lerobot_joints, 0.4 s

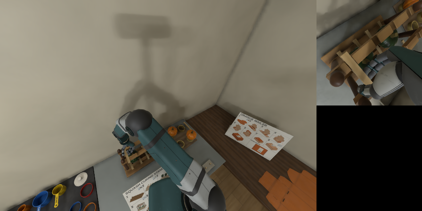R joints -47 53 94 44 101, 378 384 222, -45 38 -81, 39 -73 -56, 27, tips 15 26 125, 24 68 126, 7 68 125. Torso joints 936. Base. Camera 23 167 1033, 73 -6 -68, -8 -100 0
{"j1.pos": -46.9, "j2.pos": 53.1, "j3.pos": 93.5, "j4.pos": 44.0, "j5.pos": 101.5, "grip.pos": 29, "thumb_x.pos": 15.0, "thumb_y.pos": 25.7, "thumb_z.pos": 124.7, "index_x.pos": 24.0, "index_y.pos": 68.4, "index_z.pos": 125.6, "middle_x.pos": 6.6, "middle_y.pos": 67.8, "middle_z.pos": 124.9, "t1.pos": 935.8, "forward.pos": 0.0, "left.pos": 0.0, "turn_left.pos": 0.0}

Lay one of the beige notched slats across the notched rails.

{"j1.pos": -46.4, "j2.pos": 52.8, "j3.pos": 94.1, "j4.pos": 43.8, "j5.pos": 101.4, "grip.pos": 28, "thumb_x.pos": 14.9, "thumb_y.pos": 25.8, "thumb_z.pos": 124.7, "index_x.pos": 24.0, "index_y.pos": 67.9, "index_z.pos": 125.5, "middle_x.pos": 6.6, "middle_y.pos": 67.8, "middle_z.pos": 124.9, "t1.pos": 935.8, "forward.pos": 0.0, "left.pos": 0.0, "turn_left.pos": 0.0}
